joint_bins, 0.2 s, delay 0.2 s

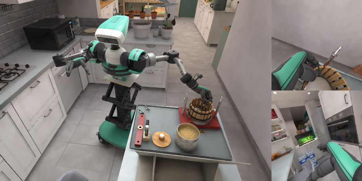R joints 90 38 -62 136 -156 88 -53, 468 17 315, 59 68 -44, 81 -49 32, 96, tips 15 -12 123, 21 106 124, 4 106 125, -13 107 122, -28 104 102. L joints 96 143 -90 115 40 -69 143, 140 777 117, 56 52 -64, 76 -64 14, 2, tips 16 -38 124, 22 -56 125, 5 -56 124, -13 -55 122, -28 -55 110. Torso joints 252. Base. Camera 1086 733 826, -71 -37 -59, -46 89 0

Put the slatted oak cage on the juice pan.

128 128 128 128 128 128 128 255 128 128 128 128 128 128 128 128 128 128 128 128 128 128 128 128 128 125 129 125 129 131 0 128 128 128 128 128 128 128 128 128 128 128 128 128 128 128 128 128 128 128
